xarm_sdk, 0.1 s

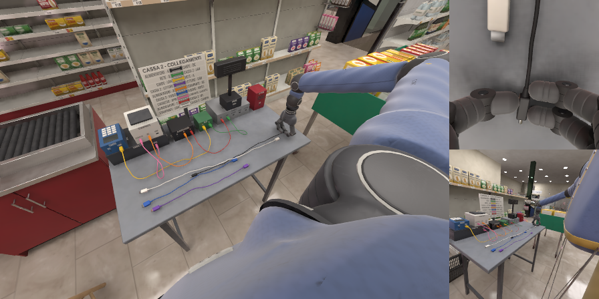R 532 -850 2, 0 -9 -100, 99 -11 1, 9, tips 0 -17 158, 15 14 159, -15 15 160. Base. Head -36 50. Camera 116 -56 785, 52 -38 -77, -59 -81 0
arm.set_servo_cartesian([532.0, -849.9, 2.5, 179.5, 5.2, 83.4])
arm.set_gripper_position(48)
arm.move_thumb(0.0, -16.8, 158.4)
arm.move_index(15.2, 13.9, 159.0)
arm.move_middle(-15.2, 14.7, 160.4)
base.move(0.0, 0.0, 0.0)
head.move(-36.1, 49.7)

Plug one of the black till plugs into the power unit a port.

arm.set_servo_cartesian([531.3, -850.1, 1.0, 179.5, 5.3, 83.5])
arm.set_gripper_position(42)
arm.move_thumb(0.0, -18.2, 158.4)
arm.move_index(15.2, 12.0, 160.1)
arm.move_middle(-15.2, 13.7, 159.9)
base.move(0.1, 0.0, 0.0)
